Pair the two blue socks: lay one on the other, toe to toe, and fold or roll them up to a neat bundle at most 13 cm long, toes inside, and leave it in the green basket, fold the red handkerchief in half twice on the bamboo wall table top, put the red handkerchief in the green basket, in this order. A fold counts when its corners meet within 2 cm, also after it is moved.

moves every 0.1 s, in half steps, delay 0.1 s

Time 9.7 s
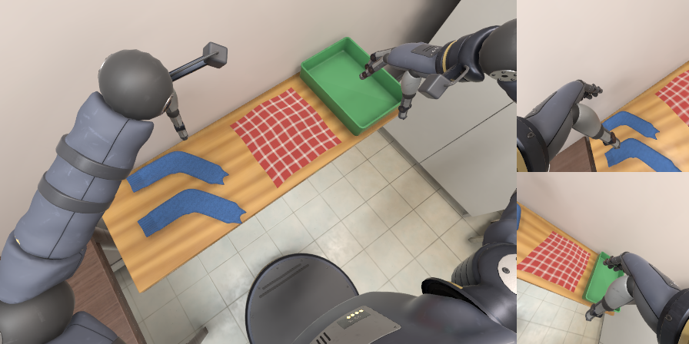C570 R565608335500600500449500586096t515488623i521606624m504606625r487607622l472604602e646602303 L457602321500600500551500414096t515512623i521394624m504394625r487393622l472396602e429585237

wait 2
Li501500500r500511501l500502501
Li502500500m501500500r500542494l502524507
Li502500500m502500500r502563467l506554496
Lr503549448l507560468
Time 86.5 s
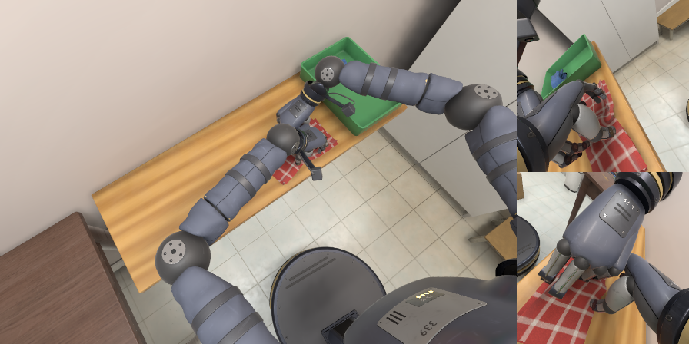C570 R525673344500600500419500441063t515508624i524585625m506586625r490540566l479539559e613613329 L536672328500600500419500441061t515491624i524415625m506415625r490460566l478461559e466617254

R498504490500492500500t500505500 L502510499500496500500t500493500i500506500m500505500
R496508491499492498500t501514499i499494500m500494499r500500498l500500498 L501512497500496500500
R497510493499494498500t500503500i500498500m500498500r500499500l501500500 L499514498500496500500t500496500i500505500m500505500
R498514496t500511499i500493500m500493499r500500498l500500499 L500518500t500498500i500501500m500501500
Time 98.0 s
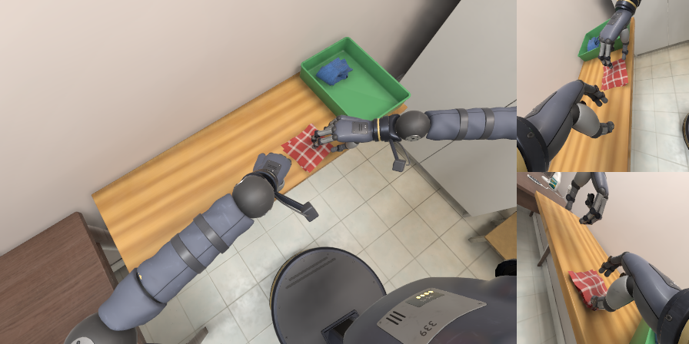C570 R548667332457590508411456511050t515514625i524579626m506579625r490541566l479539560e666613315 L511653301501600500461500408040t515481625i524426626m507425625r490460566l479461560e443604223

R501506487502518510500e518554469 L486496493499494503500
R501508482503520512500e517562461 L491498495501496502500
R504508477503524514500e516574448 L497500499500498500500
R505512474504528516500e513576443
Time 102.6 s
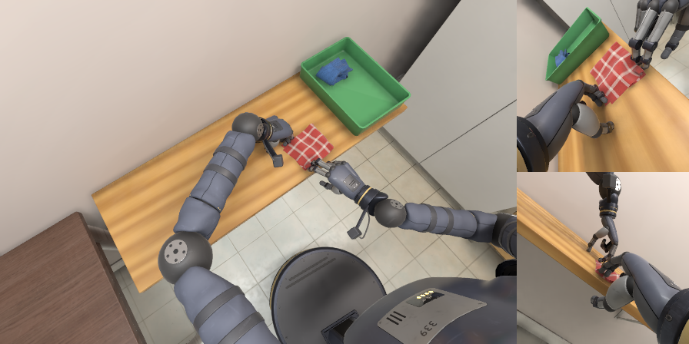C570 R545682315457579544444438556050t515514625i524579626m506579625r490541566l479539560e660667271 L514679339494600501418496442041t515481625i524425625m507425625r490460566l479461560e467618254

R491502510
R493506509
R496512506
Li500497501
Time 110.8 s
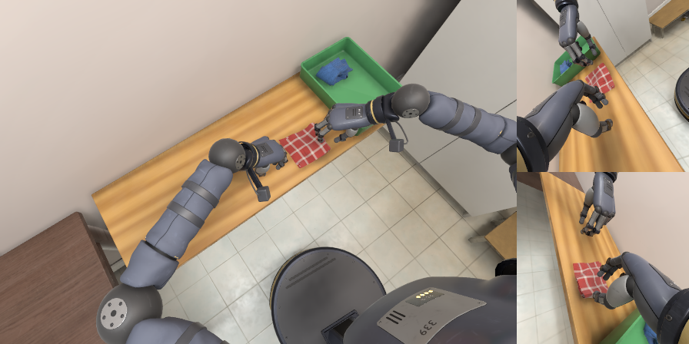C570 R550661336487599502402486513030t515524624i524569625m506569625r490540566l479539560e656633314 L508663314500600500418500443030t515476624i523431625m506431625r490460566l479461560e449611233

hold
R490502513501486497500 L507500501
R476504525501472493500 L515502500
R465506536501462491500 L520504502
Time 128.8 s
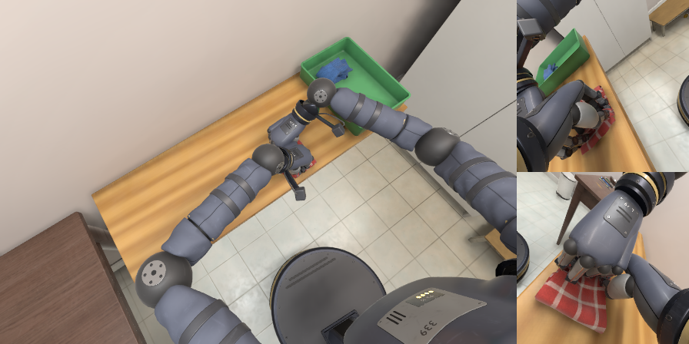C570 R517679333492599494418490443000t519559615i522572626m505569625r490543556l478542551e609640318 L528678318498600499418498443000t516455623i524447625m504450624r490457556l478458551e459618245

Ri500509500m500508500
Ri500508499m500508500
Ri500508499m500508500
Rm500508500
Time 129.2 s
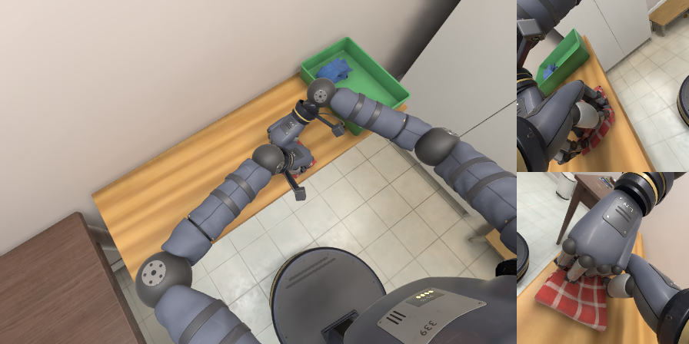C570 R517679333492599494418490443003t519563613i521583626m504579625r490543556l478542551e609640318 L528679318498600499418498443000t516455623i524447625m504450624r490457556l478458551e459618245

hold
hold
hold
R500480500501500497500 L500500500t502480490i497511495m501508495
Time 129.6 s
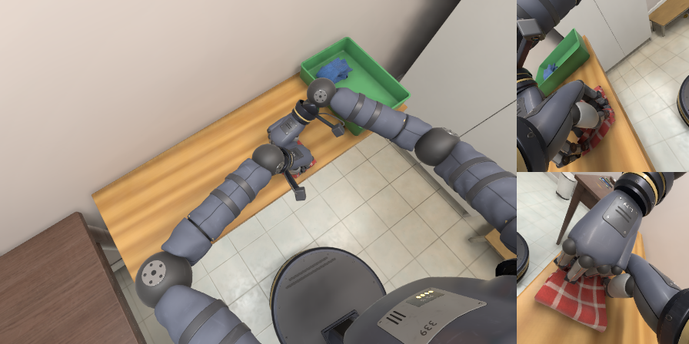C570 R517679333492599494418490443008t519563613i521586625m504585625r490543556l478542551e609640318 L528679318498600499418498443000t516455623i524447625m504450624r490457556l478458551e459618245

R501458502503500497500 Lt501494496i498502498m501499498r500500503l501502502
R503450512504500494500 Lt499511501i499490500m501488501r501503505l501502506
R506454526504502494500e494464517 L499496498t498519502i500486500m501484501r500502509
R511460543504504494500e492462518 L499480498t497521503i500488500m501483502l500501503
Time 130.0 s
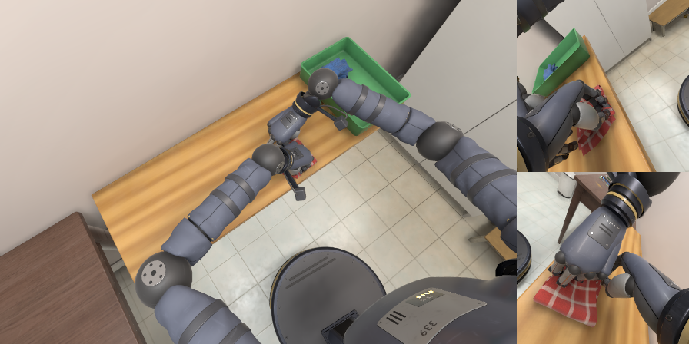C570 R517671335495600497418494443008t519563613i521587625m504585625r490543556l478542551e608636320 L528678318498600499418498443002t516459622i523441625m506444624r490459560l479460555e459618245

R516468554503504492500e491464515 L497464497t499511501m501488501r500500504l500500502
R510482535 L497472497i500498500m500496500r500500502l500500502
R502494510502500499500 Lt501500500i500501500m500501500
Lm500503500
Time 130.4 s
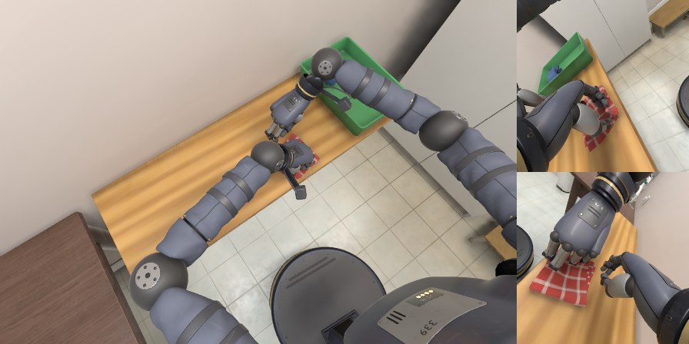C570 R520666344499600498417498445008t519563613i521587625m504585625r490543556l478542551e607629323 L527673317498600499418498443028t515474624i524432625m507430625r490460566l478460558e457616244

L498498501l501500501
hold
R500500500 L500500500
R504494509 L492490490500498500500l500501501
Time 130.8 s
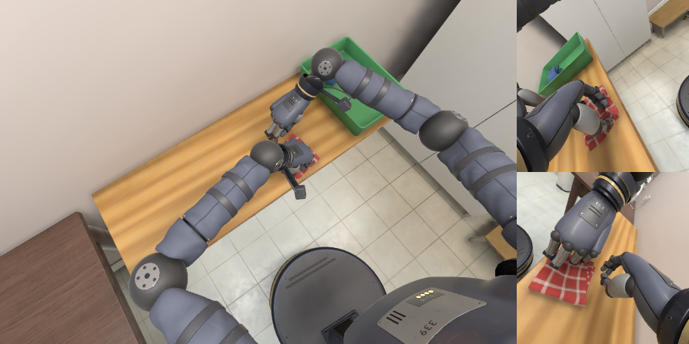C570 R520665344499600499417498445008t519563613i521587625m504585625r490543556l478542551e607629323 L527673317498600499418498443026t515474624i524433625m507432625r490460566l479460559e457616244

R507486523501502497500 L476476477500494500500
R506486521 L458470465501490497500
L446474453501486497500
R501498502502500499500 L442476448500486500500
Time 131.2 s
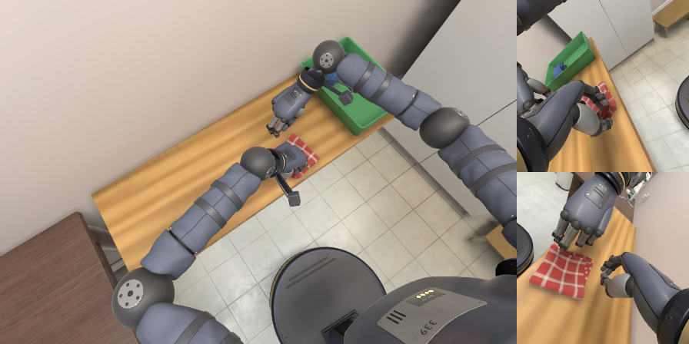C570 R521663347500600499416499446008t519563613i521587625m504585625r490543556l478542551e606627324 L520668311499600500421499438026t515474624i524433625m507433625r490460566l479461560e453613238

R500500500 L442478448500486500500
L450482458499488498500e470482437
R500500500 L463488468499490498500
L480492482
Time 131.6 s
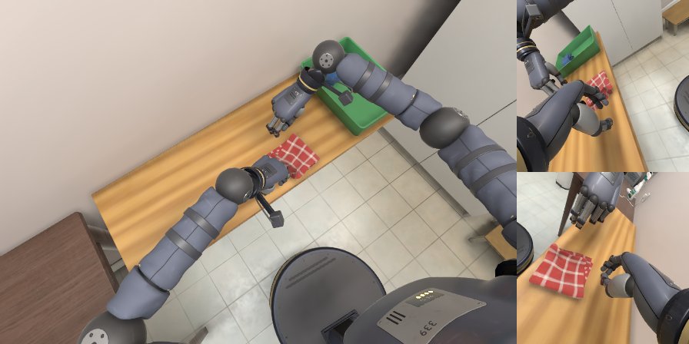C570 R521663347500600500416500446008t519563613i521587625m504585625r490543556l478542551e606627324 L509664301500600500428500431026t515474624i524433625m507433625r490460566l479461560e444610223

L493496494
hold
hold
L488508529500506500500t500502500i500497500m500498500
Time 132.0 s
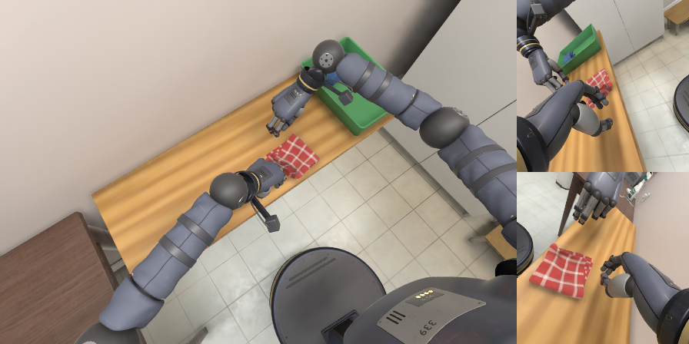C570 R521663348500600500416500446008t519563613i521587625m504585625r490543556l478542551e606627324 L507663300500600500429500430026t515474624i524433625m507433625r490460566l479461560e443609219

L475516555500512500500t500504500i500496500m500496500
L468522576500516500500t500503500
L467524583500518500500
L471520572500516500500
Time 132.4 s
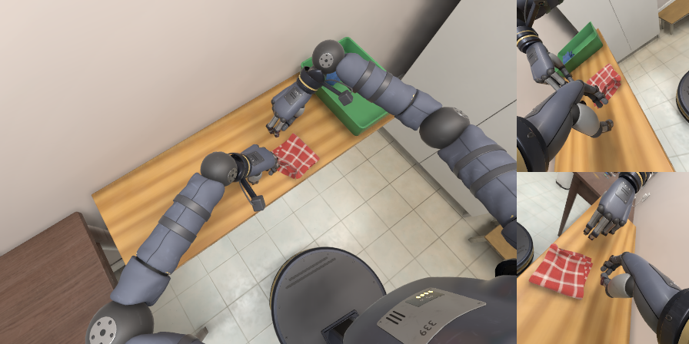C570 R521663347500600500416500446008t519563613i521587625m504585625r490543556l478542551e606627324 L501667312500600500423500437033t515477624i524429625m507429625r490460566l479461560e446612227

L478514552501512502500
L487508527501506502500
L495502509
Le499490503
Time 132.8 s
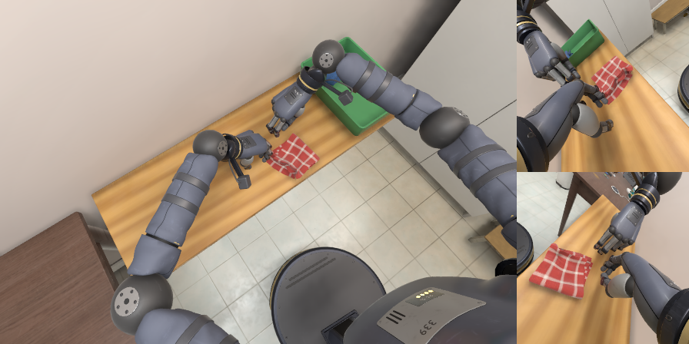C570 R521663348500600500416500446008t519563613i521587625m504585625r490543556l478542551e606627324 L498670322500600499418500443034t515477624i524429625m507429625r490460566l479461560e452615236

hold
hold
R500508474500496500500t498482508i503487500m502489500r500498507l501498506 L487498473t500495500i500503500m500504500
R500516446500492500500t496457512 L472494447t500494500i500504500m500505500
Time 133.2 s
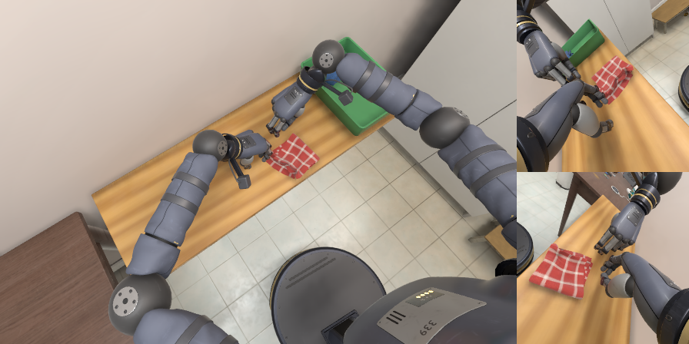C570 R521663347500600500416500445008t519562613i521586625m504585625r490543556l478541551e606627324 L497670322500600500418500443033t515477624i524429625m507429625r490460566l479461560e451614236

R499520427500488500500t497461510 L468492442m500505500
R499522423500486500500m500497500r500500502 L473494450t500497500i500504500m500504500
R502526436500488500500r500500502l500500502 L486498471i500500501m500501500
R503526454498492501500t500497500r500500502 L496500491t501490497i499504499m499504498r500500498l500499498
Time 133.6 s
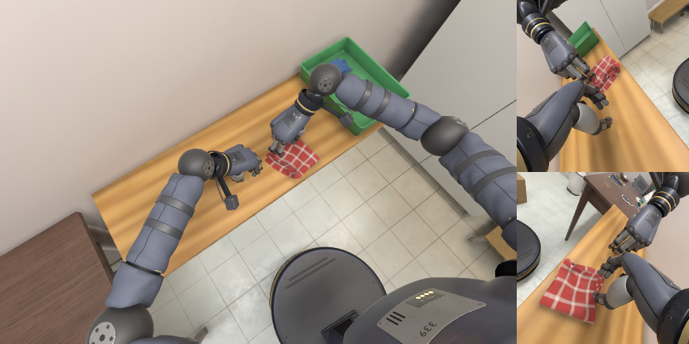C570 R521668331500600501422500438038t515522625i524574625m506574626r490541563l479540557e609633322 L491668310500600500418500442022t515471624i524434625m507435625r490460566l479461560e446613225

R501528470r500500502l500500502 L502500499500502500500t500497500i500501500m500502500r500500499l500500499
R499532481 Lt500492498i500504499m500504499r500500498l501500498
R499534487r500499501 L500500500t499502501i500500501m500499501r500500501l501500501
R499532492 Lt499505501m500498501
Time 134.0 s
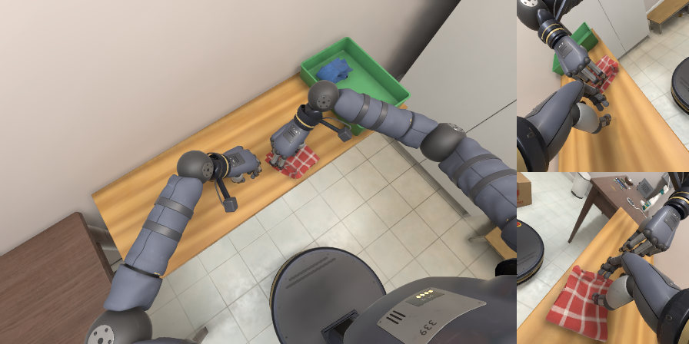C570 R521675325500600500423500436039t515520624i524574625m506574626r490541565l478539559e611637320 L491668310500600500418500443012t516464623i524437625m506438624r490460565l479461558e445613224

R498520496
hold
hold
R502500499
Rt500504500i500496500m500495500
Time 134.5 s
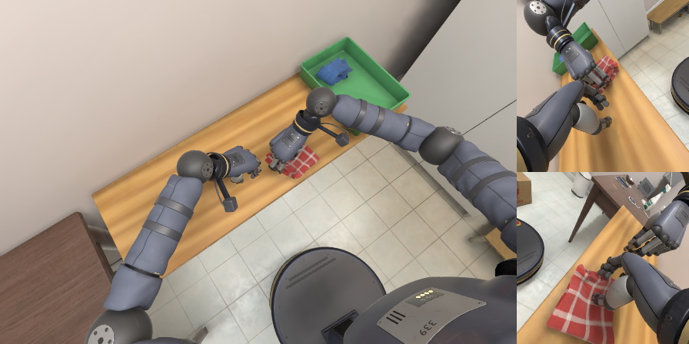C570 R520678325500600500423500436039t515520624i524574625m506574626r490540566l479539559e611639319 L491668310500600500418500443019t515470624i523436626m506436625r490460566l479461560e445613224

R503500503t500512500i500488500m500488500
R504498505499500503500t500512500i500488500m500487500
R504498505m500495500
R505500502499500503500t501513496i499494498m500493497r500501499l500500499
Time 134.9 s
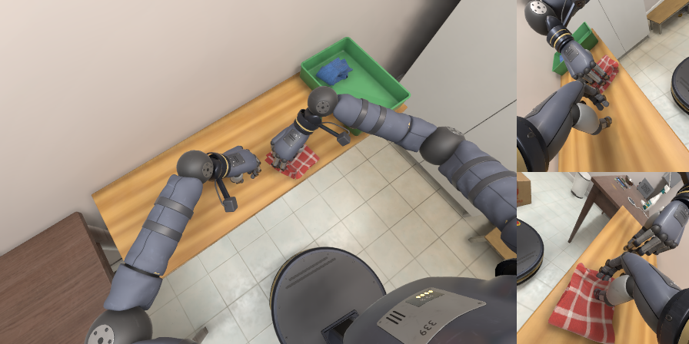C570 R521678325499600499423499436017t515531625i524562625m506562626r490540566l479539559e612640319 L491668310500600500418500443020t515470624i523436626m506436625r490460566l479461560e445613224

R505500502t503525490i498488496m500487494r500500497l500500497
R504500505496500502500t504531485i497484494m499483492l501500497
R504500505t503523488r500500497
R506500504t502519490m499491495r500500497l501501498
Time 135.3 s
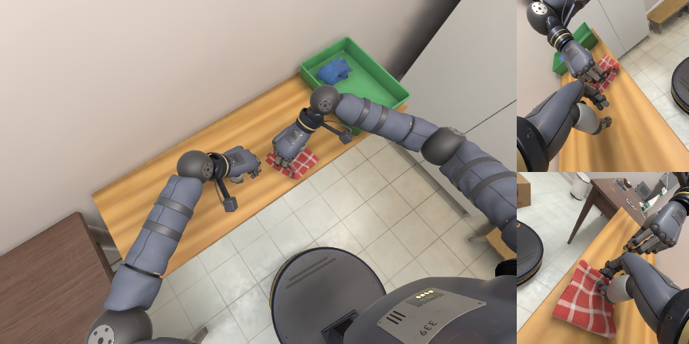C570 R522678326497600497423496436000t517545620i523557624m506554622r490540563l479539557e613640319 L491668310500600500418500443020t515470624i523436626m506436625r490460566l479461560e445613224

Rt502517492i498488496m500492497l501501498
R503500503t501514494i499489496m500493497r500500497l500500498
R504500505t501511496i499490497m500494498l500500498
R506500504t500507498i499493498m500496499r500501497l500500498
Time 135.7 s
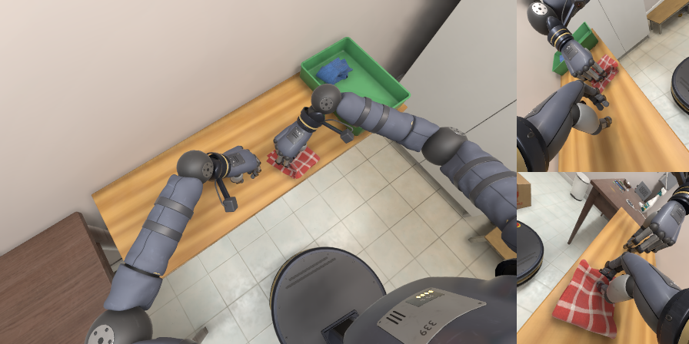C570 R523678327497600497423496436000t517545621i524557625m505553623r490540560l479540554e613640319 L491668310500600500418500443020t515470624i523436626m506436625r490460566l479461560e445613224

Rt499503500i499495499m501498500l500501498
Rt499501500i499496499m501499500l500501498
R500500500t499499501i499497499r499501499
Rt498498501m500500501r499502499
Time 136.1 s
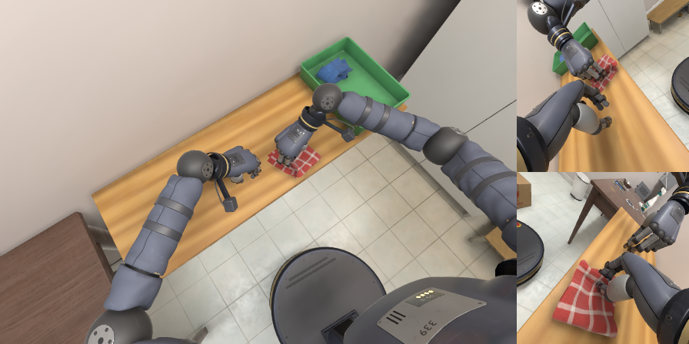C570 R524678327497600497423496436000t517544622i524557625m506554624r490541557l478541552e614640319 L491668310500600500418500443020t515470624i523436626m506436625r490460566l479461560e445613224

Rt498498501r500501501l500500502
Rt499507497i499494498m500496498r500500502
Rt501517492i498490496m499491495
Rt502522489i498488495m499489494r500500499l501500500
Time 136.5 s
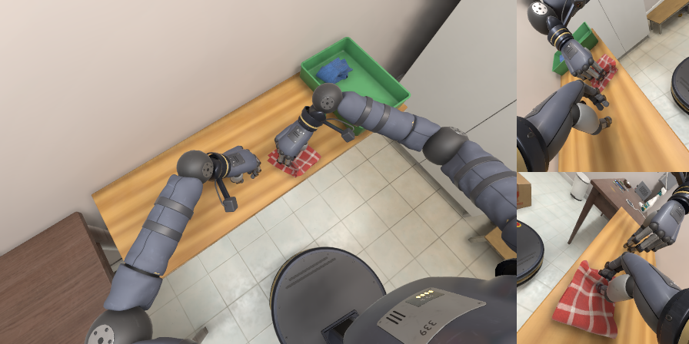C570 R524678327498600497423496436000t516542623i523555625m506553624r490542558l478541553e614640319 L491668310500600500418500443020t515470624i523436626m506436625r490460566l479461560e445613224

Rr500501498l500500499
Rl500500498
Rr500501498
Rt502521490i497488495
hold
Rl500501500
R503486503
